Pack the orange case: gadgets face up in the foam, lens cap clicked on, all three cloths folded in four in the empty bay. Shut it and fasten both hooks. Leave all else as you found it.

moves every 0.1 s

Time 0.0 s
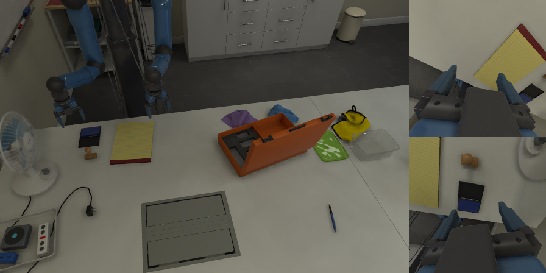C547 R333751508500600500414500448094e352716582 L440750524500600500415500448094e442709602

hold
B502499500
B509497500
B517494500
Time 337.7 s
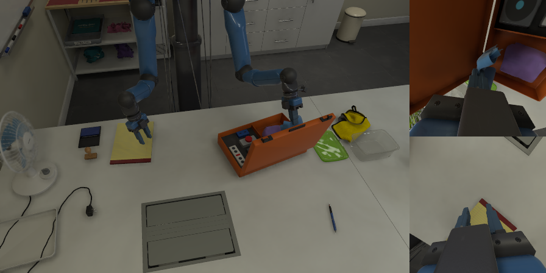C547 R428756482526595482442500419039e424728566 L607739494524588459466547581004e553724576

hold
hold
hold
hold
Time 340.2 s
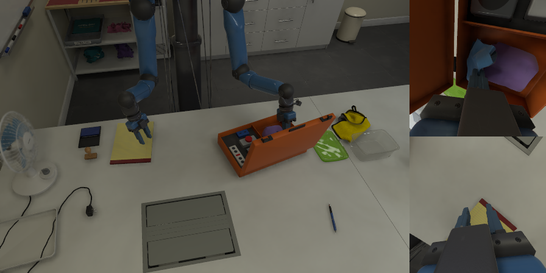C547 R428756482526595482442500419039e424728566 L604767503514594469462534586004e549727583

L494512515503500501500
L494511514503500501500
L493511514503500501500
L494512514502500501500
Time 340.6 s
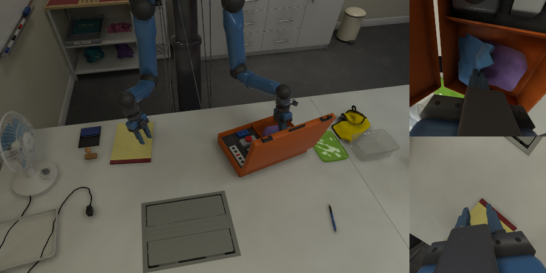C547 R428756482526595482442500419039e424728566 L601772509512596473462530588004e546728587

L494513514502500501500
L494512514503500501500
L494512514503500501500
L494514513502500501500
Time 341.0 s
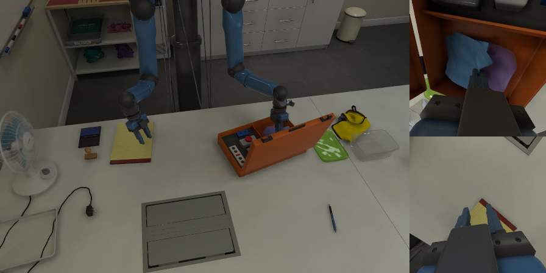C547 R428756482526595482442500419039e424728566 L599778515511597476461526589004e543729591

L495514512502500501500
L495514511
L497512508
L498509505
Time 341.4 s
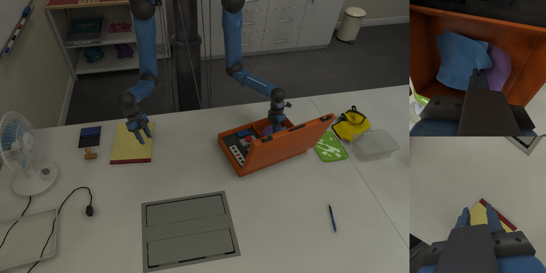C547 R428756482526595482442500419039e424728566 L597784519510597478461524589004e541730594

hold
hold
L500500500
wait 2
L499500502
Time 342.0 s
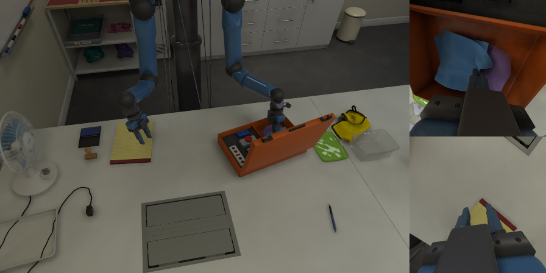C547 R428756482526595482442500419039e424728566 L597785519510597478461524589004e541730595

L498499503
L498499505
L498498506500500500506
L498498506
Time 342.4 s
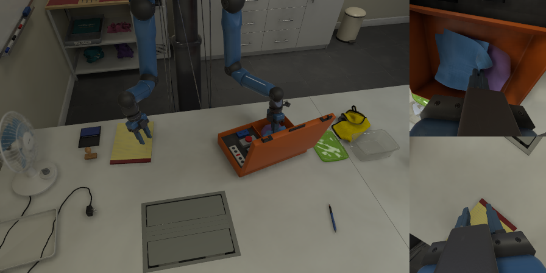C547 R428756482526595482442500419039e424728566 L596784521510597478461524589004e539730596

L498499505500500500514
hold
L500500500500500500508
L500500500
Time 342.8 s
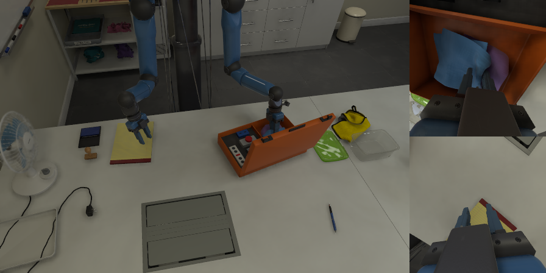C547 R428756482526595482442500419039e424728566 L595784523510597478461524589026e538730597

hold
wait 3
L500493500500500500503
L500486501501500501500
L499479501
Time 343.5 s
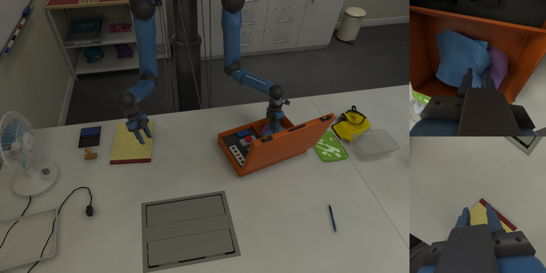C547 R428756482526595482442500419039e424728566 L595781523509597478461524589026e539730597

L499474501501500501505
L500472502502500501500
L500473501502498501500
L502476499500494501500
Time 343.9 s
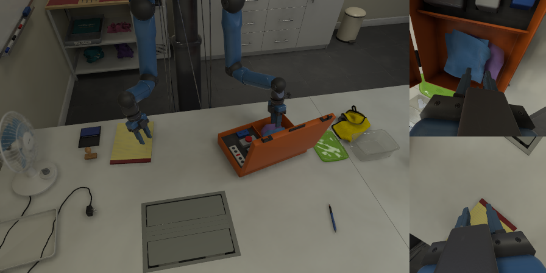C547 R428756482526595482442500419039e424728566 L595769523508598480460521589031e540730595

L505479497499491500504
L506481496498488501500
L506482496498485501500
L507483496498485501500
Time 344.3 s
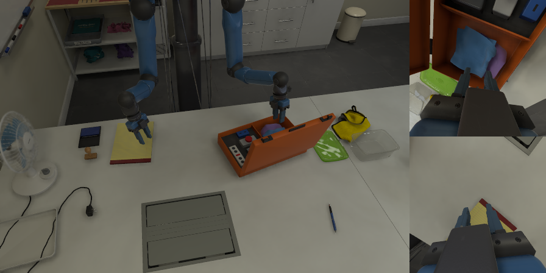C547 R428756482526595482442500419039e424728566 L597760522511597480444523580035e543729592

L508483495497485501504
L507484495497485501500
L507483495498485501500
L507483495498485501500
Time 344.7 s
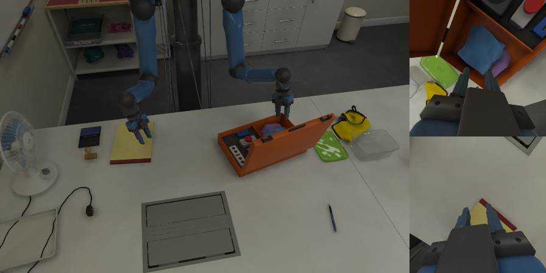C547 R428756482526595482442500419039e424728566 L600754520514597479429525566039e546728589

L507484496498486501500
L506487497498488500500
L504491498498491500500
L502495499
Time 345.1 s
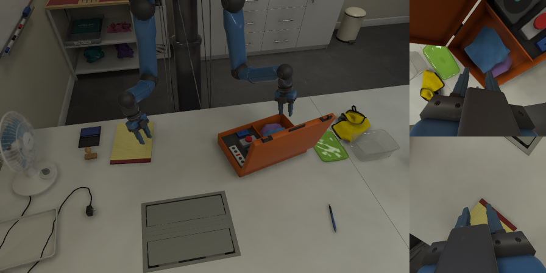C547 R428756482526595482442500419039e424728566 L603748518518596479417526549039e548727586

L500498500500499500500
hold
hold
hold
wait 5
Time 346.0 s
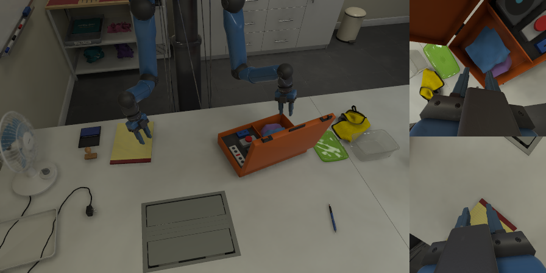C547 R428756482526595482442500419039e424728566 L603747518518596479416526547039e548727585

B500505500
B500514500
L502500500 B500525500
R504498501500499501500 B500535500
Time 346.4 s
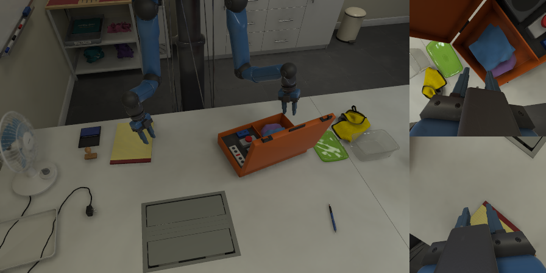C547 R432756482526595482442501419039e430728567 L608746519519596479416527547039e554727586

B500543500
B500549500
B499552500
B499554500
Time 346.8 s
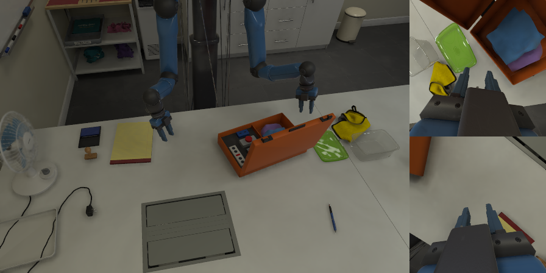C547 R457756487525595482443500418039e451728571 L633747523518596479416526547039e574727590

B500553499
B500551499
B500546500
B500540500
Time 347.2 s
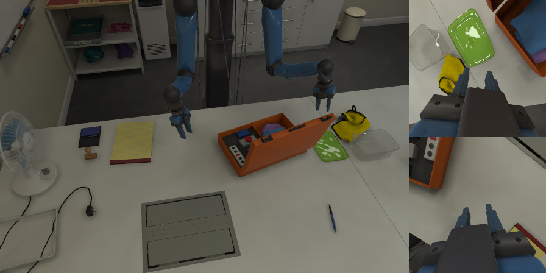C547 R479756491525595482443500418039e473728575 L655747527518596479416526547039e597727594

B500532500
B500523500
R497501500 B500512500
hold
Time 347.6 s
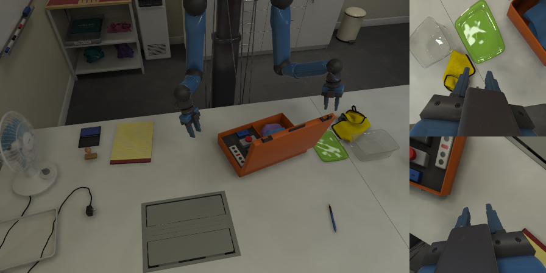C547 R488756492525595482443500418039e484728576 L664747528517596479416526547039e608727596

hold
hold
hold
hold
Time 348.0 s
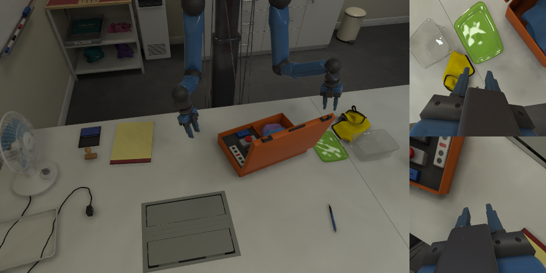C547 R486756492526595482442500418039e483728576 L662746528518596479416526547039e607727595

hold
hold
hold
hold
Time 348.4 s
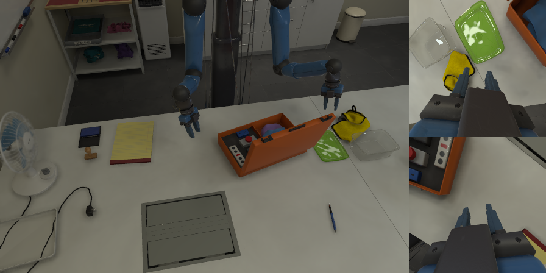C547 R487756492525595482443500418039e484728576 L663747528518596479416526547039e608727596

hold
hold
hold
hold
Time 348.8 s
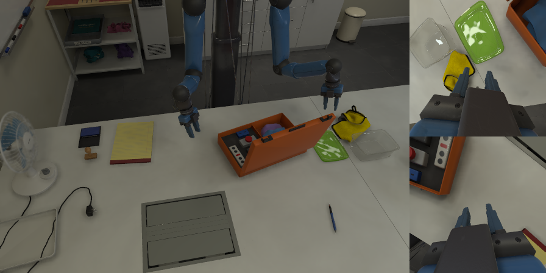C547 R487756492525595482443500418039e484728576 L663747528518596479416526547039e608727596

hold
hold
L502500502500497501503
L505500505499493501500
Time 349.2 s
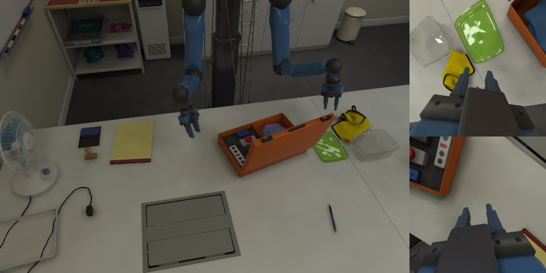C547 R487756492525595482443500418039e484728576 L663747529518596479414526544039e608727595

L508500507498489502500
L509501509498486503504
L510501510498485503500
L510501510499485503500
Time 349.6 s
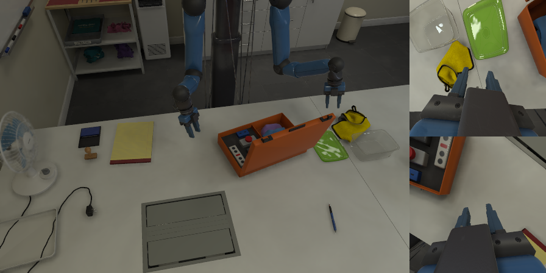C547 R487756492525595482443500418039e484728576 L667747533518596480406523524043e608727596

L510501509499485503500
L510501509498486503500
L510501510498486503503
L510500510498485503500
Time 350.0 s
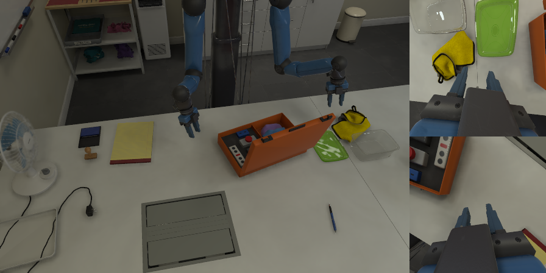C547 R487756492525595482443500418039e484728576 L672748537518597482402519502046e610727597

L510500509498485503500
L509501509498485503500
L510501510499485503500
L510500510499485503500
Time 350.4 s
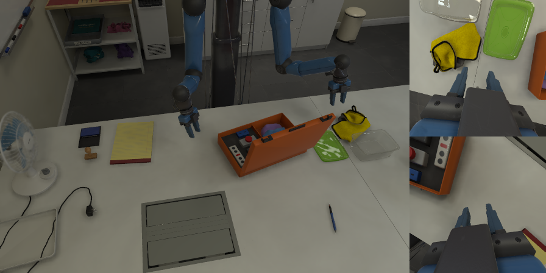C547 R487756492525595482443500418039e484728576 L676748541517597483403513478046e612727597

L510500509498485503500
L510501509498486503503
L510501510498486503500
L510501510498485503500
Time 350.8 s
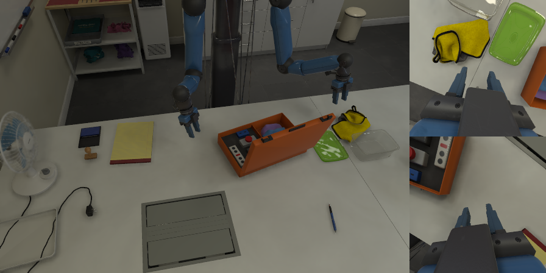C547 R487756492525595482443500418039e484728576 L680748545516597484409509460049e614727598

L510500509498485503500
L509500509499485503500
L510501510499485503500
L510501509498486503500
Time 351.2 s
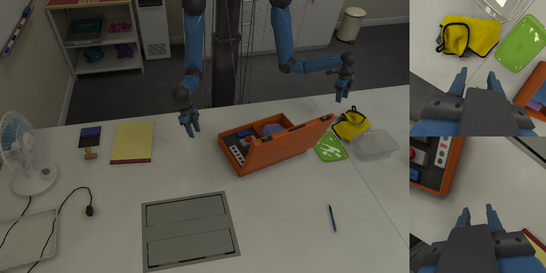C547 R487756492525595482443500418039e484728576 L685749549515598485422502437049e616726598

L508500507498489502500
L505500505499492501500
L502500503500495501500
hold
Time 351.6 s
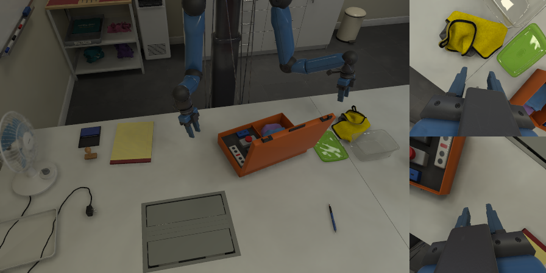C547 R487756492525595482443500418039e484728576 L687749551515598485430500429049e617726598

hold
L500500500
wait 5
L500502499500504500500
L500505498501508500500
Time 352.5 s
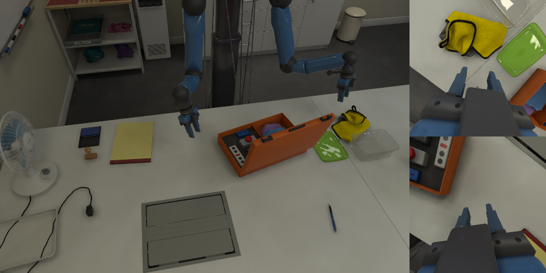C547 R487756492525595482443500418039e484728576 L687749551514598485428500431049e617726598

L500509496502512499500
L499511495503515499500
L499511495503516500500
L499510494503516500500
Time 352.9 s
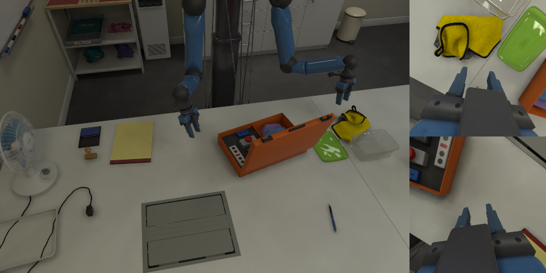C547 R487756492525595482443500418039e484728576 L687754549512598486415503448049e618725598

L499511494503516499500
L499512495502517499500
L499511495502517500500
L500511495503516500500
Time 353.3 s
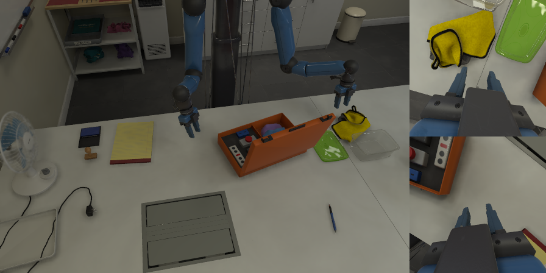C547 R487756492525595482443500418039e484728576 L686759547509599488404505472049e618725597

L500511495503516499500
L500511495503516499500
L499511494502516499500
L499511494502516500500
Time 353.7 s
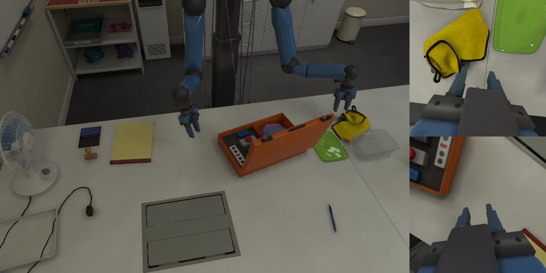C547 R487756492525595482443500418039e484728576 L687764544507599490400507497049e619725595

L499511495503516500500
L500511495503516499500
L500513495502516499500
L500514496502517499500
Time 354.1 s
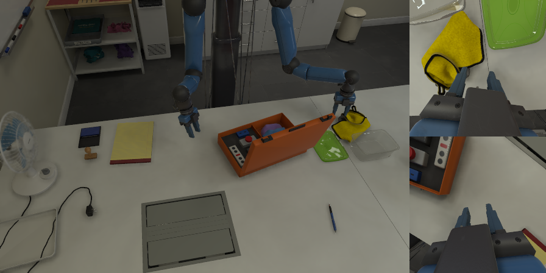C547 R487756492525595482443500418039e484728576 L686769542506600492402507519049e620724593

L500516496502517497500
L500518496501516497500
L500519497501516497500
L501518497501515497500
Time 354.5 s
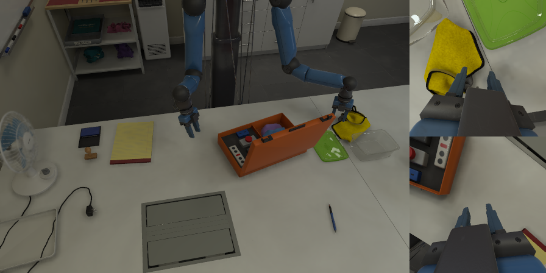C547 R487756492525595482443500418039e484728576 L686777540507600493410510544049e619724593

L501518497501512497500
L501517498500509498500
L500516499
L499515500500501500500
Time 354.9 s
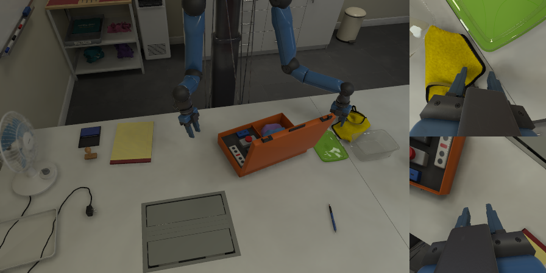C547 R487756492525595482443500418039e484728576 L687786539510599493419512558049e619724593

L500514500
L500513500
L500511500
L500508500
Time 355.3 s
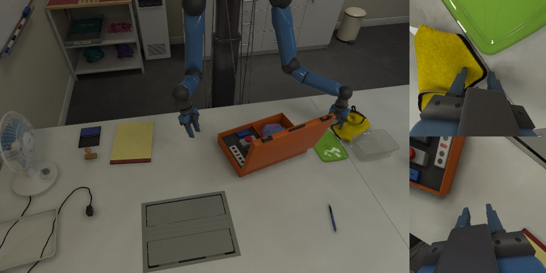C547 R487756492525595482443500418039e484728576 L687791539510599493420512558049e619724593

L499505501500500500497
L499505501500500500490
L499505501501500501497
L499505501501500501505
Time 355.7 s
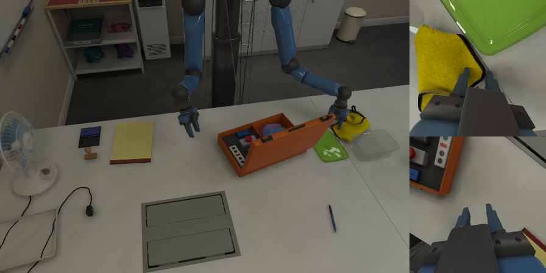C547 R487756492525595482443500418039e484728576 L686792539511599493420513558039e619724593

L501504500
hold
hold
hold
hold
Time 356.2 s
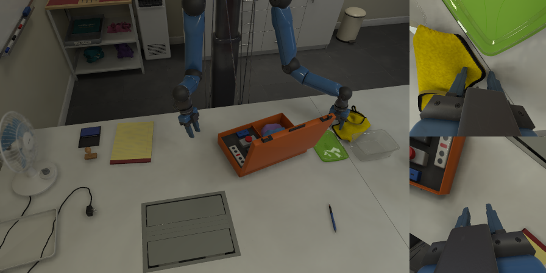C547 R487756492525595482443500418039e484728576 L687792539511599493420513558048e619724592

hold
L498505502500500501494
hold
L499504501
hold
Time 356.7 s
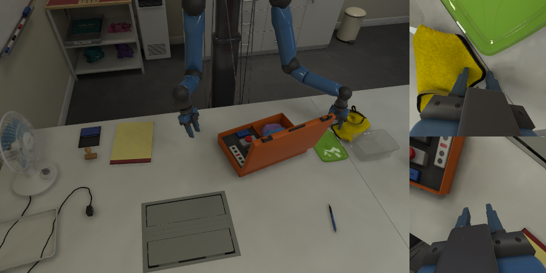C547 R487756492525595482443500418039e484728576 L687792539510599493420512558042e619724593

L501504500
L501504500500500500493
hold
hold
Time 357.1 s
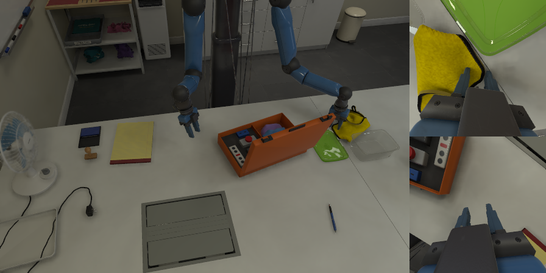C547 R487756492525595482443500418039e484728576 L687792539510599493420512558036e619724592

hold
L501503499500500500493
L502503499
L502503499500500500494
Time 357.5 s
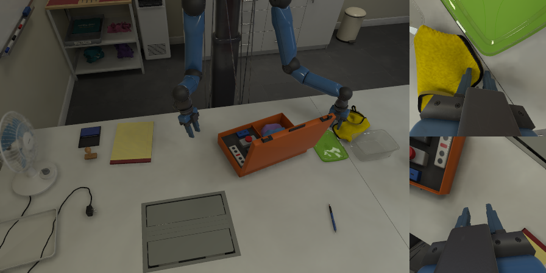C547 R487756492525595482443500418039e484728576 L687792539510599493420512559023e620724592

hold
hold
L501503500
L501503500500500500494
hold
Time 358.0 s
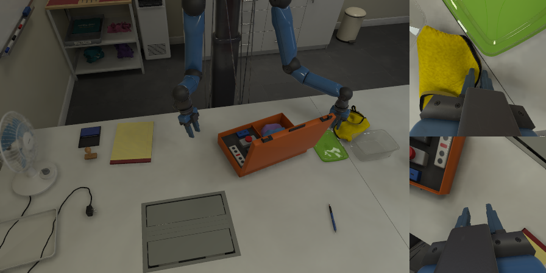C547 R487756492525595482443500418039e484728576 L687792538510599493420512559017e620724592

hold
hold
L500503500500500500494
hold
hold
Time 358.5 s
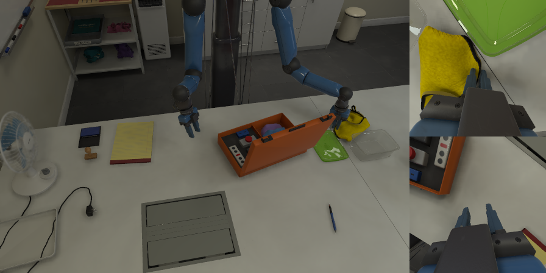C547 R487756492525595482443500418039e484728576 L688792538511599493420513559012e620724592

L500503500500500501495
hold
hold
hold
hold
L500503500
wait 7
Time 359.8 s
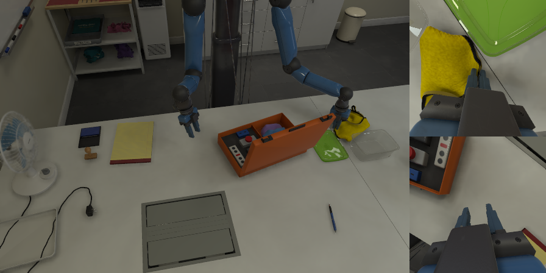C547 R487756492525595482443500418039e484728576 L688792538510599492420513559009e620723592

hold
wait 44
L500497502
L500490503
L500482504500500500500
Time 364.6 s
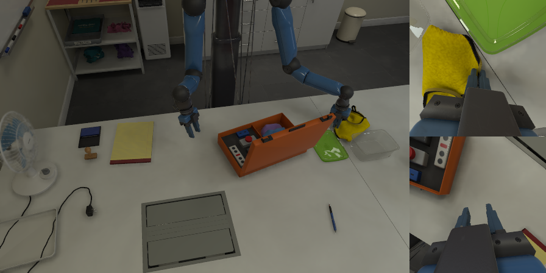C547 R487756492525595482443500418039e484728576 L688789539510599493420513559008e620724592

L500475505499500499500
L500472506499500498500
L501472507499500498500
L501473508498500498500
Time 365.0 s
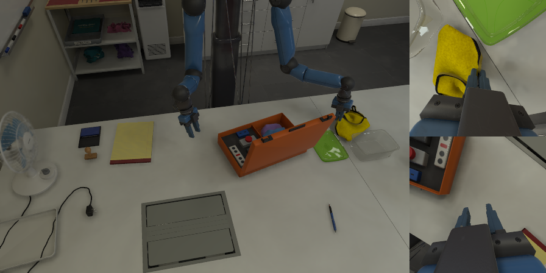C547 R487756492525595482443500418039e484728576 L688777542513599491420516558008e617725595

L502473508498501497500
L502473507498501497500
L502474508497501497500
L502474508497501496500
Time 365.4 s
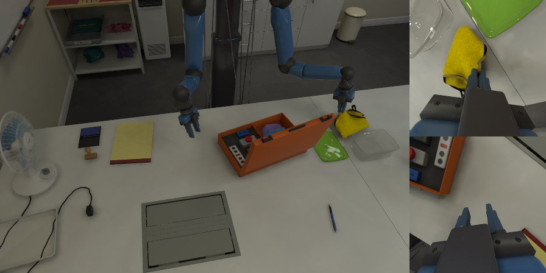C547 R487756492525595482443500418039e484728576 L689767545517598487422521559008e615726598

L502473508498501496500
L502473507497501496500
L502474507497501496500
L502473506497501496500
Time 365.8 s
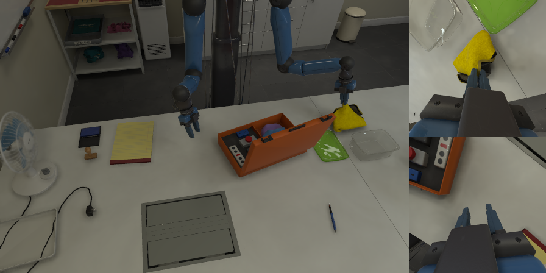C547 R487756492525595482443500418039e484728576 L690753548524595482425530559008e614727600

L502472504496501495500
L502472504495501494500
L502472504495501494500
L503472504495501494500
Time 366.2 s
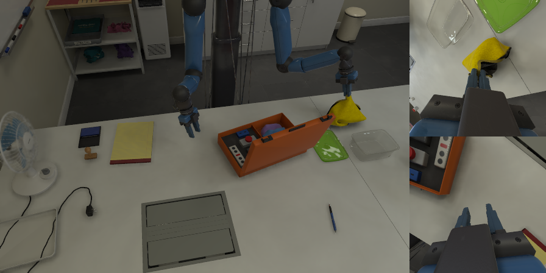C547 R487756492525595482443500418039e484728576 L691740550531591474429541558008e613727601

L503472504495501494500
L502472504495501494500
L502471504495501494500
L502471503495501494500
